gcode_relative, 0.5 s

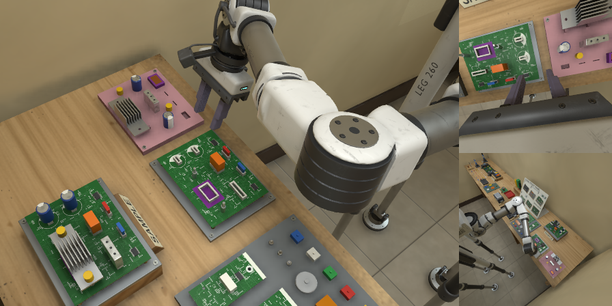R 514 -377 72, 31 -1 -95, -4 -100 0, 43. Base. Camera 902 83 758, -42 -42 -80, -77 64 7

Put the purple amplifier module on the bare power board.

G91 G1 X-2.9 Y-114.7 Z-1.0 A0.2 B-0.6 C-0.1 S42.8
